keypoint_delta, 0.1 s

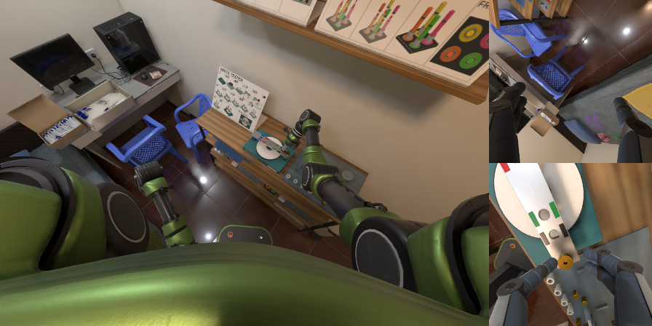R 264 838 504, 4 100 3, 83 -5 55, 38, tips 0 -28 145, 12 27 146, -12 28 146. L -436 766 268, -35 82 45, -13 44 -89, 126, tips 0 75 145, 12 -74 147, -12 -74 147. Base. Camera 981, 0 90 44, 100 0 0

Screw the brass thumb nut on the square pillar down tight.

R503499500520500475467500529t500500500i500500500m500500500 L500500500500500500500500500i500500500m500500500 B500500500
